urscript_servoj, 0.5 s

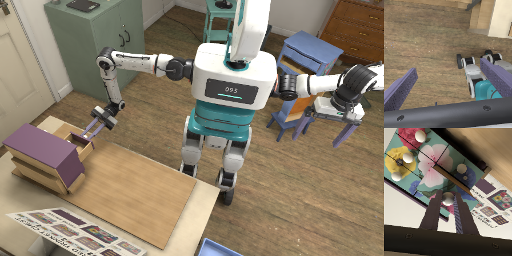R joints 25 91 -120 93 105 94 151, 270 -627 126, 96 -26 -1, 23 85 -47, 23. L joints 157 56 -119 104 -50 109 -135, 340 299 467, 0 0 -100, 0 -100 0, 128. Torso joints 400. Base. Camera 944 -82 1106, -65 -4 -75, -16 98 8
servoj([0.4397, 1.5888, -2.0916, 1.6270, 1.8264, 1.6467, 2.6311]) # right
rq_move(209) # right
servoj([2.7341, 0.9736, -2.0838, 1.8103, -0.8641, 1.9083, -2.3492]) # left
rq_move(0) # left
set_torso([0.400])
set_base([0.000, 0.000, 0.0000])

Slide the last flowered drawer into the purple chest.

servoj([0.4661, 1.5912, -2.0521, 1.6083, 1.8240, 1.5795, 2.6338]) # right
rq_move(255) # right
servoj([2.7341, 0.9744, -2.0839, 1.8105, -0.8644, 1.9085, -2.3495]) # left
set_base([0.000, 0.000, 0.0002])
